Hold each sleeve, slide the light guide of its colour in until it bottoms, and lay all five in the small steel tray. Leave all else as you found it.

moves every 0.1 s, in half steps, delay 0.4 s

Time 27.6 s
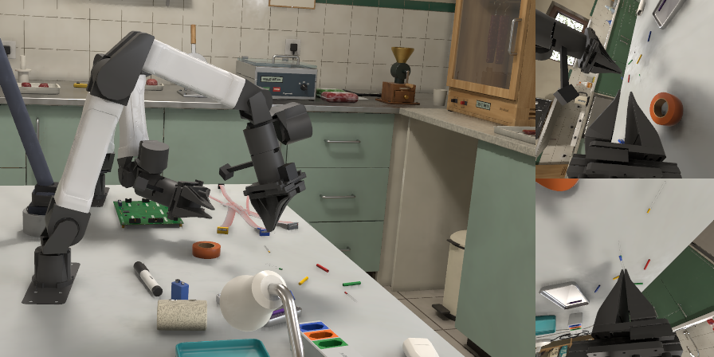C513 R504602583535593490569481570002 L479598598587516454475596485015

R455496532505518497500
R473500529
R486500520
hold
hold
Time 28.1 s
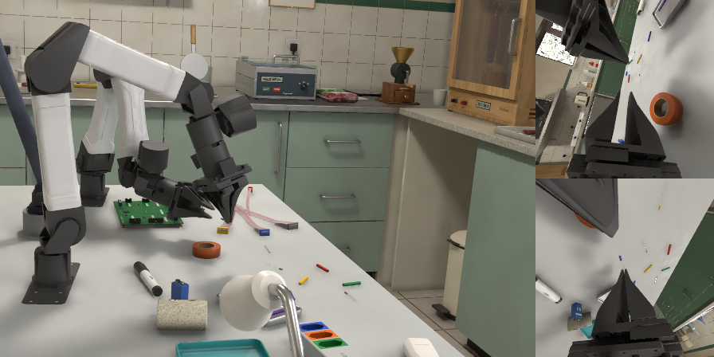C513 R487599584539591489584469544002 L479598598587516454475596485015

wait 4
R492498506
R487498512498502499500
R484498516
R488500514
R492500509
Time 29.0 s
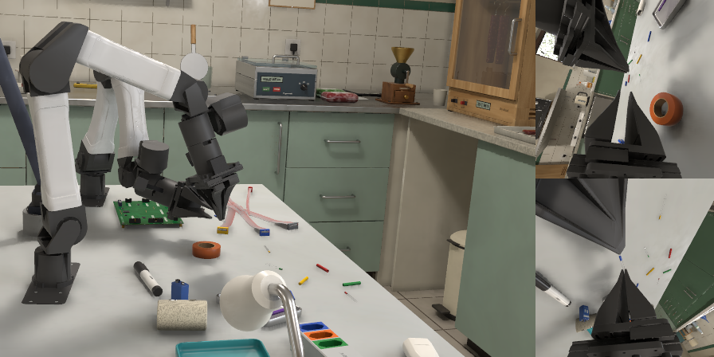C513 R485599587539591489585469543002 L479598598587516454475596485015

hold
hold
R501500498500502500500 L500496500498500499497
L500496500498500499496
L500498500500500500497
